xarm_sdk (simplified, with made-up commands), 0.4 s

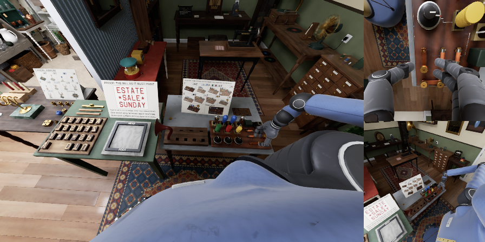R 298 -676 104, 0 0 -100, 89 -45 0, 47, tips 0 -35 176, 15 34 178, -15 33 178. Base. Head -20 54. Camera 118 -36 876, 55 -19 -81, -34 -94 -1
arm.set_servo_cartesian([298.0, -676.3, 104.1, -179.8, -0.1, 63.2])
arm.set_gripper_position(260)
arm.move_thumb(0.0, -35.4, 176.5)
arm.move_index(15.2, 34.0, 177.7)
arm.move_middle(-15.2, 33.4, 177.8)
base.move(0.0, 0.0, 0.0)
head.move(-20.1, 54.4)

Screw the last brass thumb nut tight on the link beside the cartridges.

arm.set_servo_cartesian([369.4, -584.2, 146.1, -179.7, -0.1, 90.6])
arm.set_gripper_position(310)
arm.move_thumb(0.0, -39.7, 176.3)
arm.move_index(15.2, 38.3, 177.5)
arm.move_middle(-15.2, 38.2, 177.7)
